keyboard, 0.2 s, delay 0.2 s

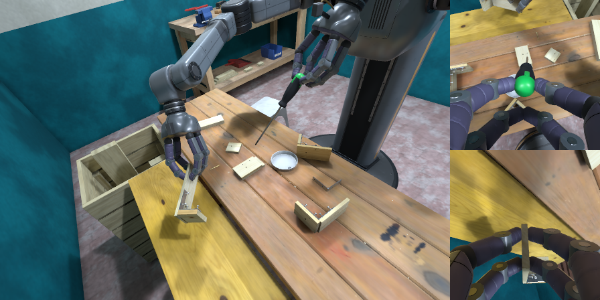R -174 449 395, 10 81 -57, 97 -22 -14, 1, tips 22 -10 175, 22 10 175, -22 10 175, -22 -11 175. L 180 286 553, -54 82 -20, -31 3 95, 19, tips 22 19 175, 22 -19 175, -22 -8 175, -22 4 175. Camera 1304, -11 68 72, 99 17 0

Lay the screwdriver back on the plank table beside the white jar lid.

R> a23 f32 s7 k2 j5 x1 L> a11 f20 w4 q3 j1 x15
